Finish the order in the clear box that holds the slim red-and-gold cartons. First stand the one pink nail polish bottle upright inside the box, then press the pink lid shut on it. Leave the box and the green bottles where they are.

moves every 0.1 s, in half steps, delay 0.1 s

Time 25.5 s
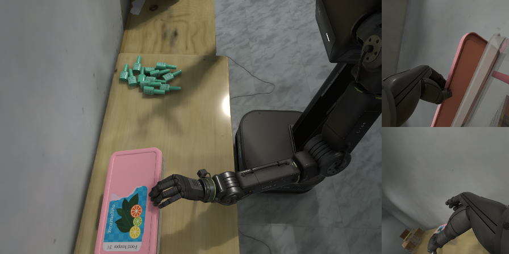C561 R512604419508495400400498492081t513490603i518589604m503590605r489590602l476588586e581640510 L483660290411520460530593477000t513465604i518454605m504454604r490458602l477456592e601667322

Li497513494
Lt497475488i494510496
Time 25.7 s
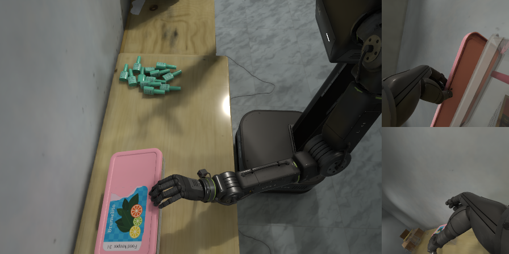C561 R512604419508495400400498492081t513490603i518589604m503590605r489590602l476588586e581640510 L483660290411520460531592478000t515466604i523455605m504455604r490458602l477456592e601667322

hold
L504500499499500498500t498477488i498515493
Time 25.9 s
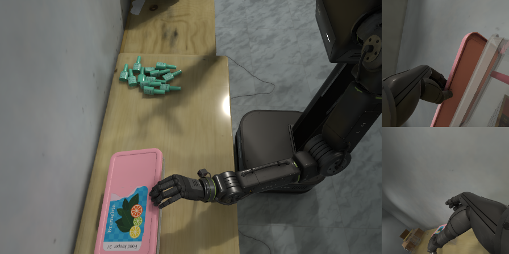C561 R512604419508495400400498492081t513490603i518589604m503590605r489590602l476588586e581640510 L483661290411521460531592478000t514465604i518454605m504455604r490458602l477456592e601667322

L505502496500500494500
L509504496500500489500i500517492
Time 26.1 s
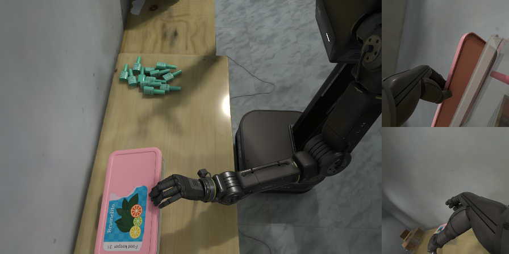C561 R512604419508495400400498492081t513490603i518589604m503590605r489590602l476588586e581640510 L483661291411521460532592478000t513465604i516453605m504454604r490458602l477456592e601667322

L510504498501502485500i503519491
L510506498499502481500t499488495i500510496m500503498r500503499
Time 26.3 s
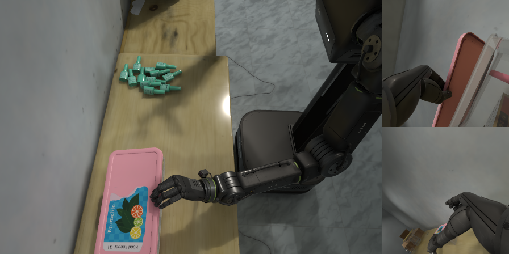C561 R512604419508495400400498492081t513490603i518589604m503590605r489590602l476588586e581640510 L484661290411523460534591477000t513465604i516454605m504454604r490458602l477456592e602667321

L508506499500500477500t499499500i495501499m499500500r500501500
L506504500500500478500t499500500i498499500m500499500r500499500l500499500
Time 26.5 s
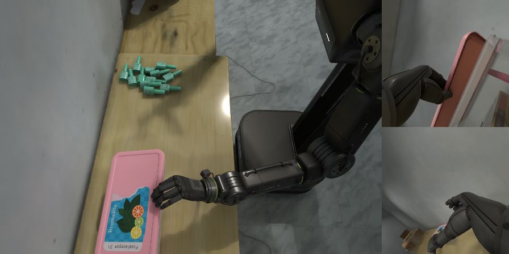C561 R512604419508495400400498492081t513490603i518589604m503590605r489590602l476588586e581640510 L485662290412526460537590477000t514466604i517454605m504455604r490458602l477456592e604667320

Lt499500499i498498500m500498500r500498500l500498500
Lt499500499i499498500m500498500r500497500l500497500
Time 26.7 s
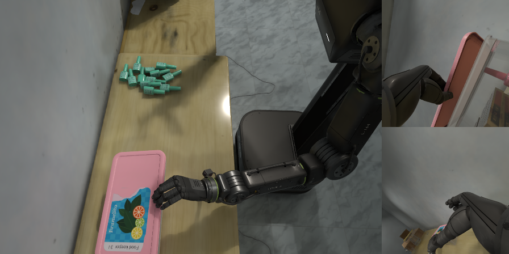C561 R512604419508495400400498492081t513490603i518589604m503590605r489590602l476588586e581640510 L485663290414532460543587477003t514468605i515452605m503454604r490458602l477456592e605666319

Lt499500499i498498500m500497500r500497500l500496500
Lt499509500i500492500m500491501r500487500l500490500
